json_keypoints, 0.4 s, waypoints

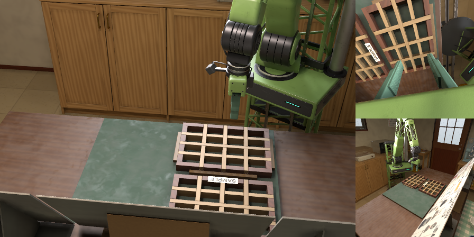R 544 93 162, 0 0 -100, -86 -51 0, 60. Camera 1513 613 954, -64 -48 -60, -61 80 0
{"arm": {"points": [544.2, 93.4, 282.0, 578.6, 113.4, 161.8, 509.7, 72.4, 162.1]}}

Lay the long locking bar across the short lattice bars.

{"done": true}
